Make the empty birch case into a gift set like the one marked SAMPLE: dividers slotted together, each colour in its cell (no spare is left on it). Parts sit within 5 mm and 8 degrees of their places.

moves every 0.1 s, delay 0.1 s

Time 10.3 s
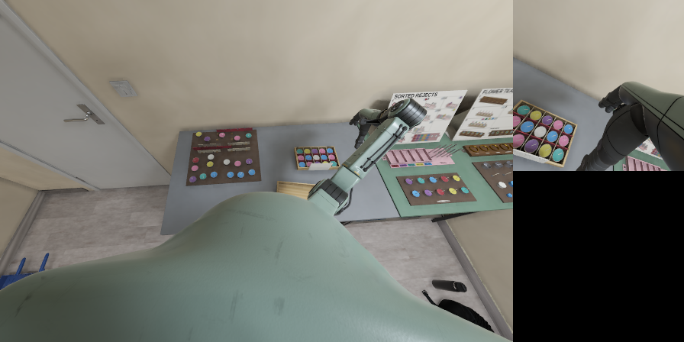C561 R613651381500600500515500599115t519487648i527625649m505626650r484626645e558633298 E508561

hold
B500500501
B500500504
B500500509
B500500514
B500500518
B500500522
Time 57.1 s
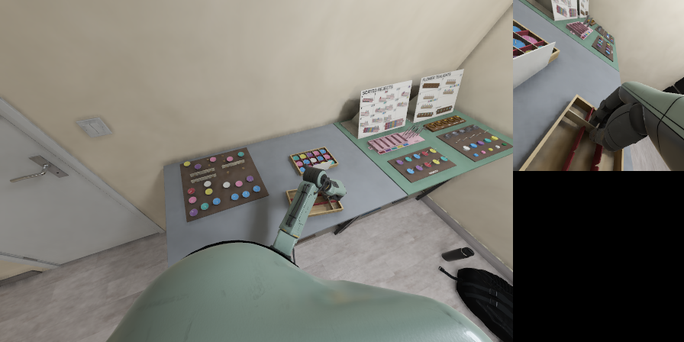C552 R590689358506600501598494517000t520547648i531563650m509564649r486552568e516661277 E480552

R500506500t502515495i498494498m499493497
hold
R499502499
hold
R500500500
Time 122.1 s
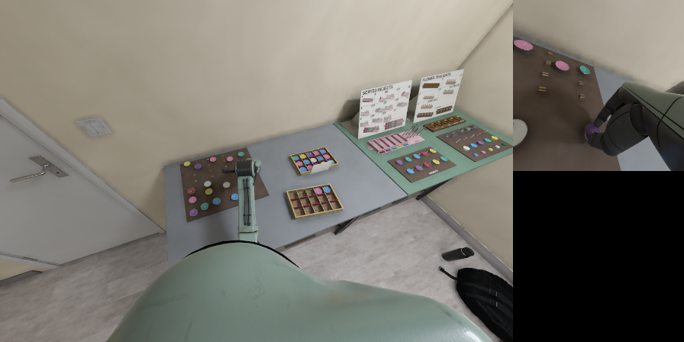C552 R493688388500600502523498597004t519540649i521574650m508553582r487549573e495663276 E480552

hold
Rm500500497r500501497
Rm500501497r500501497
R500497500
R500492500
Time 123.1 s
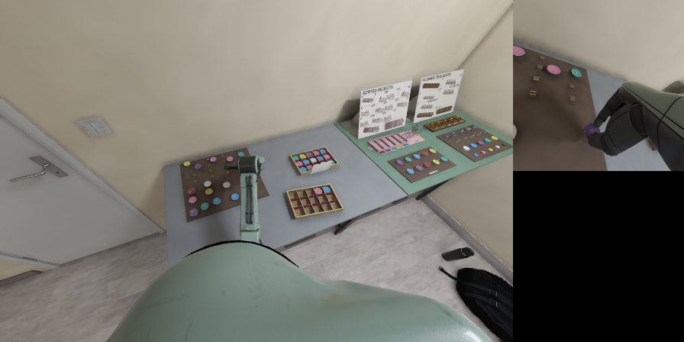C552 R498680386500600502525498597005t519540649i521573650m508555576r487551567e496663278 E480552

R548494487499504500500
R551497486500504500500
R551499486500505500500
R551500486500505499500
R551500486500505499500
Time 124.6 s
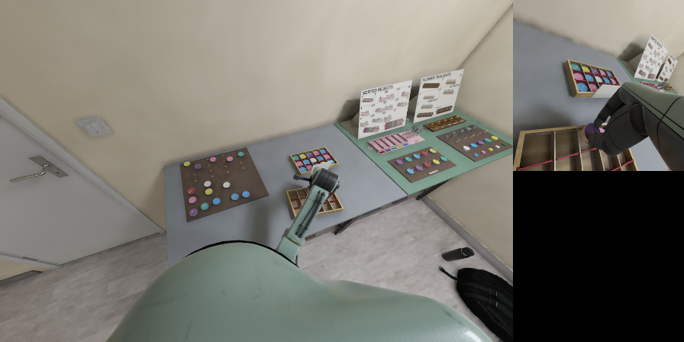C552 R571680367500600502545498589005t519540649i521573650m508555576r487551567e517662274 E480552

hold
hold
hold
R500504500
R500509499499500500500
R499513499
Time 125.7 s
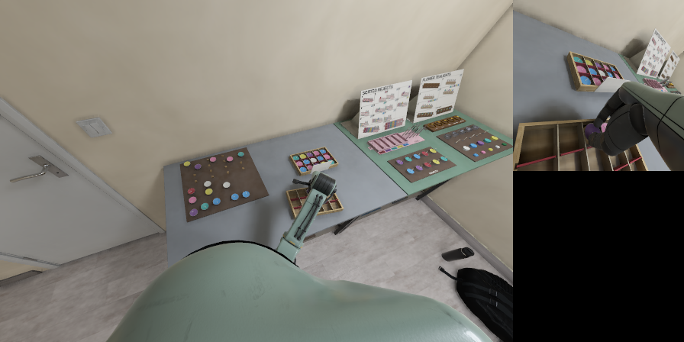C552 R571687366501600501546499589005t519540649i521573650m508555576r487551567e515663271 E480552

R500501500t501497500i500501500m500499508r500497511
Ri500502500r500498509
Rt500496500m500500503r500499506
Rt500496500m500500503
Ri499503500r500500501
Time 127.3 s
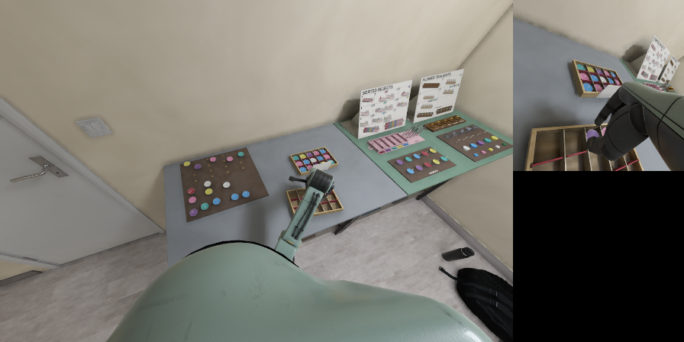C552 R564680366501600501543498590014t519533649i520578650m508553590r487548580e513663272 E480552

R445496501500495501500
R445498500500494501500
R446499500500494501500
R445500501499494501500
R445500501499494501500
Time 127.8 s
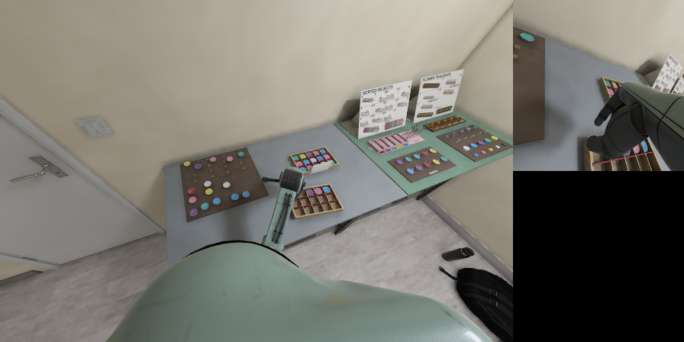C552 R534678367501600502534498594012t519534649i521577650m508553590r487548580e504666266 E480552

R445500501500494501500
R445500501500495501500
R445500501500495501500
R445501501500494501500
R445501501500494501500
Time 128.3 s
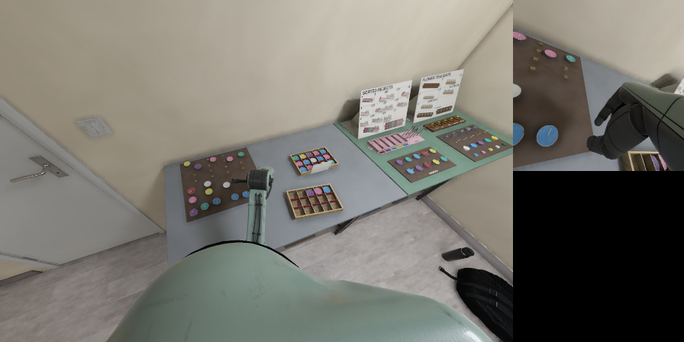C552 R504678367501600501524498597012t519534649i521577650m508553590r487548580e497666263 E480552

R446500500500494501500
R446500501500494501500
R445500501500494501500
R445500501500494501500
R446501501500494501500
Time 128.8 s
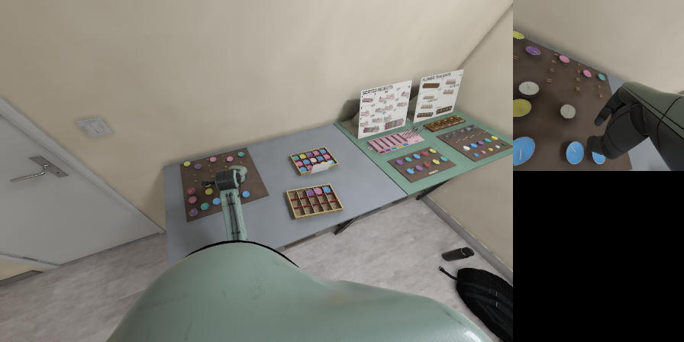C552 R473678368501600502513498599012t519534649i521577650m508553590r487548580e491666265 E480552

R446502501500494501500
R450504501500495501500
R458507500500496501500
R469508500500496501500
R481509500
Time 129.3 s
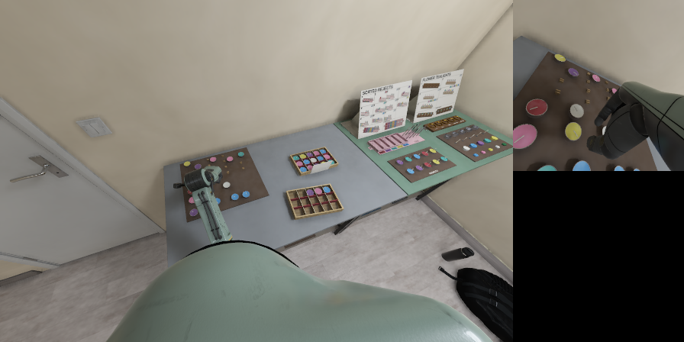C552 R445680368501600502503498600012t519534649i521577650m508553590r487548580e483664270 E480552

R491508500
hold
R500501500
R500500500501499500500
hold
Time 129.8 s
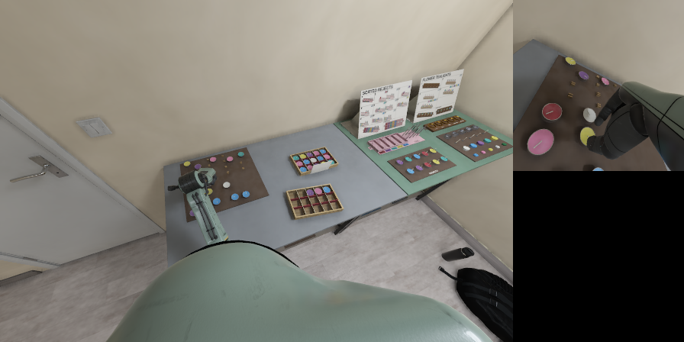C552 R439683368500600501501499600012t519534649i521577650m508553590r487548580e482664270 E480552

R500500500500500500500
R501502500
R501508500
R501512499
R501511499
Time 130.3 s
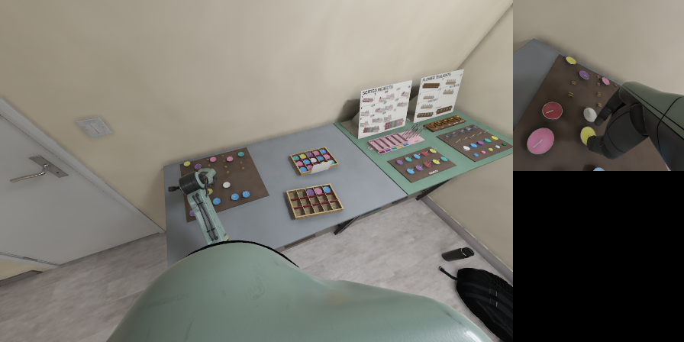C552 R440685368500600502501498600012t519534649i521577650m508553590r487548580e483664269 E480552

R500508499
hold
hold
Rt500502500i500498500
Rt500506500i500494500
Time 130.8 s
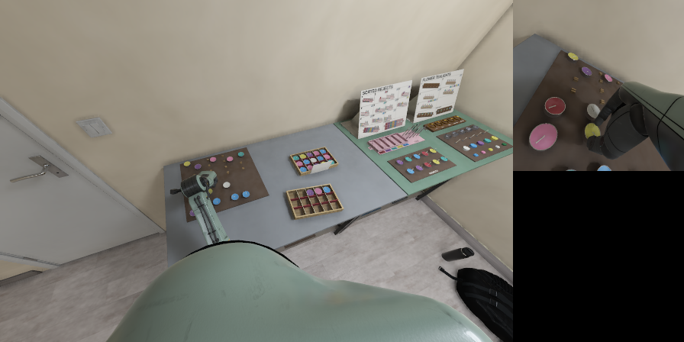C552 R440688368500600502501498600012t519534649i521577650m508553590r487548580e483665267 E480552

Ri501494500
Rt500506500i501494500
Rt500506500i500499500
Rt500501499i500497499
Rt501505498i501494498m500499499r500500499
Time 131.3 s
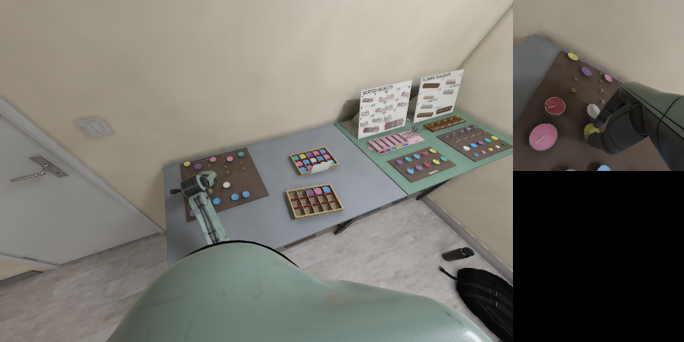C552 R440688368500600502501498600003t519541650i521573651m508553590r487548580e483665268 E480552

Rt501508497i502489497m500499496r500500496
Rt501511496i502488496
Rm500500496r500500496
Rt501512497m500500496r500500497
Rm500500496r500500497
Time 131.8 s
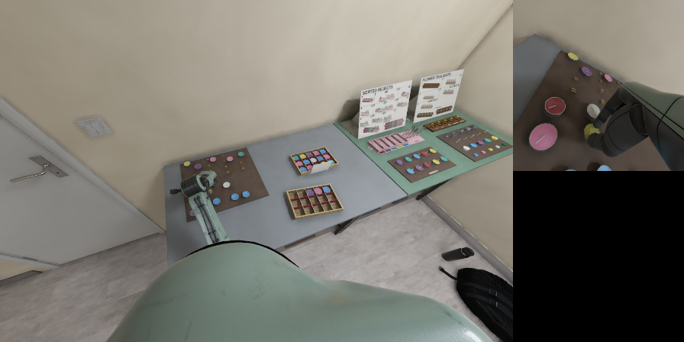C552 R440688368500600502501498600004t519539649i521571650m508552585r487549575e483665267 E480552

Rm500500496r500500497
Rm500500496r500501497
hold
Rm500500496r500501497
R500496501
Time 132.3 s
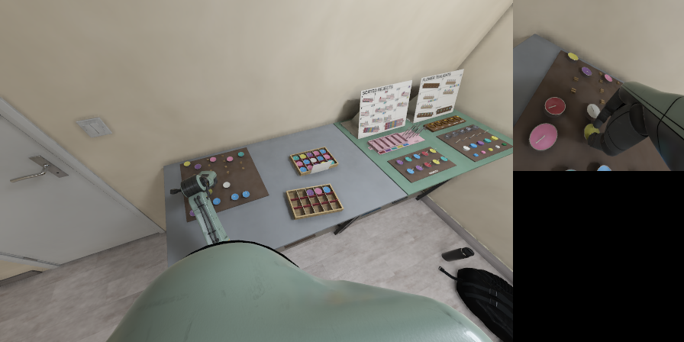C552 R440688368500600502501498600004t519539649i521571650m508552579r487549571e483665267 E480552

R500490500
R505484500m500501498r500501498
R511481500499501500500
R524484500499503500500
R538490499500505500500
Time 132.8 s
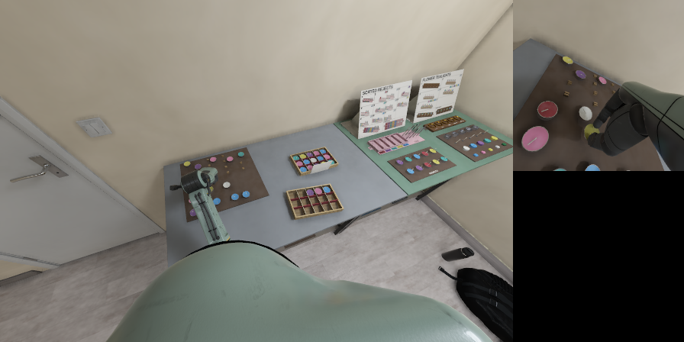C552 R443681368500600501502499600004t519539649i521571650m508553576r487551568e483664269 E480552

R548494499500506500500
R552496499500506500500
R554498498500506500500
R554499499500506499500
R554500499499506499500
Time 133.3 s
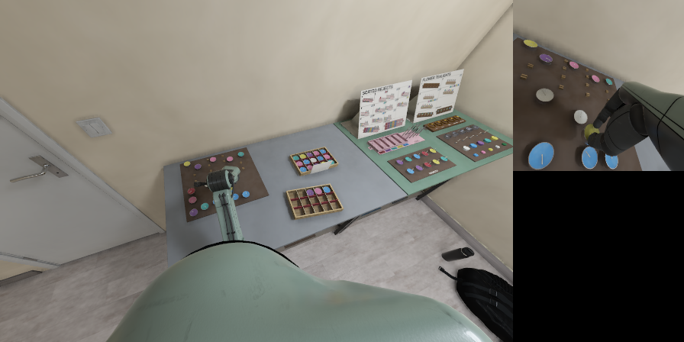C552 R471678367499600502513498599004t519539649i521571650m508554576r487551567e490666265 E480552

R554500499500506499500
R554501498500506499500
R554501498500506499500
R554500499500507499500
R554500499500507499500
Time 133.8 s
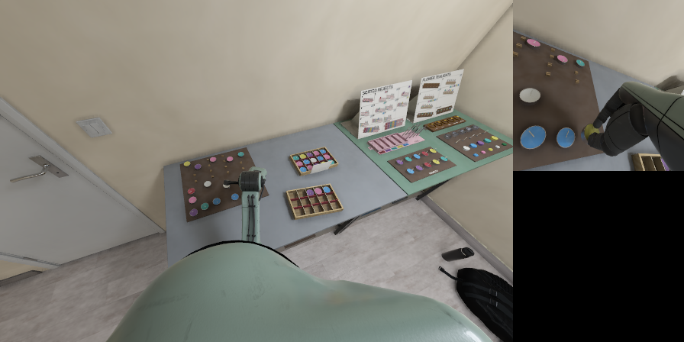C552 R504678366499600501526499597004t519539649i521571650m508554576r487551567e497667262 E480552

R554500499500506499500
R554500499500506499500
R554500499500506499500
R554500499500506499500
R553500499500506499500
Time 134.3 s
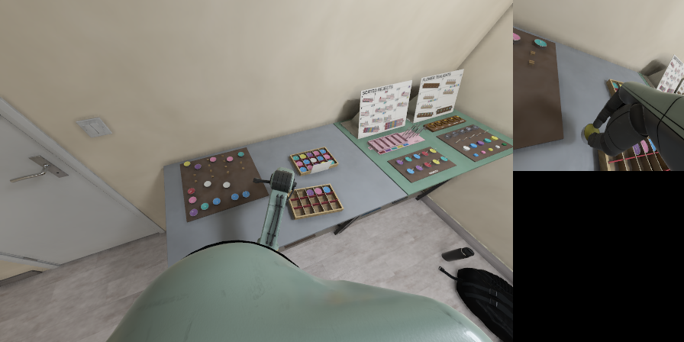C552 R531679365500600501535499594004t519539649i521571650m508554576r487551567e502666264 E480552

R552501498500506499500
R546502498500506499500
R538501499500505499500
R526502500500503499500
R516503500500502499500
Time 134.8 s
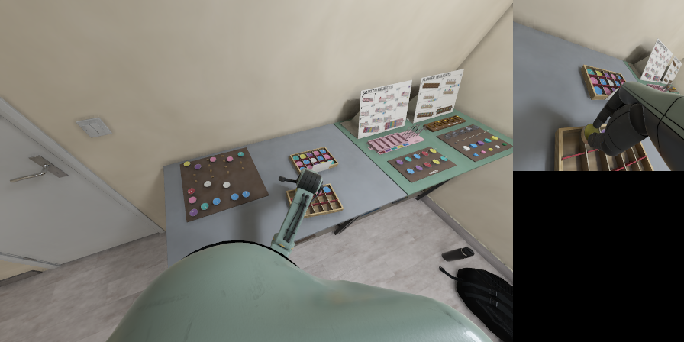C552 R557679364500600501544499590004t519539649i521571650m508554576r487551567e510664269 E480552

R507502499
R502500500
R500500500
hold
hold
R499502499
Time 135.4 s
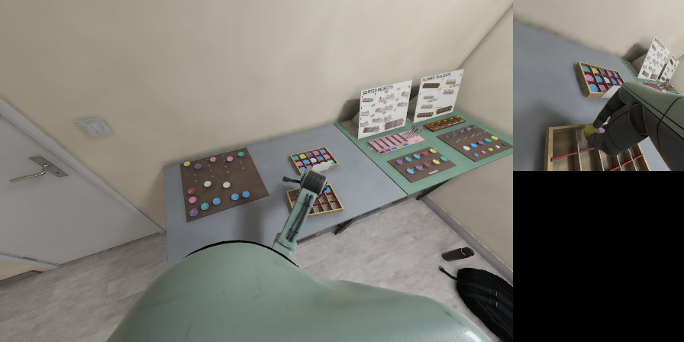C552 R560680364501600501545499589004t519539649i521571650m508554576r487551567e511664270 E480552

R499506498500501500500
R500511499
R500514500
R500513500
R500511500m500501500r500501500
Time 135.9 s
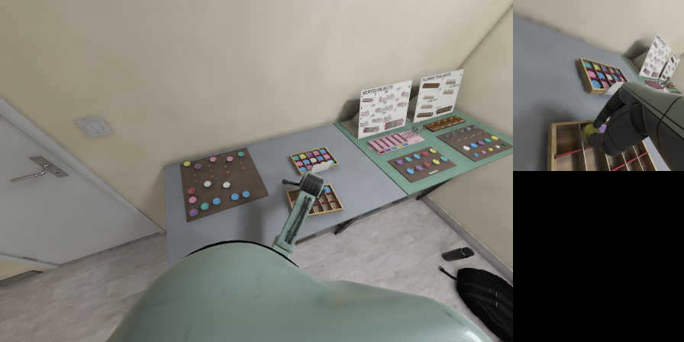C552 R560685364500600501546499589004t519539649i521571650m508554576r487551567e510665268 E480552

R500507500t501510497i501491497m500500502r500500502
R500503500t501504499i501498499m500499508r500499506
Rt501499500i500503500m500497509r500498510
Rt500498500i499504500m499499510r500500508
Rt500497500r500499506
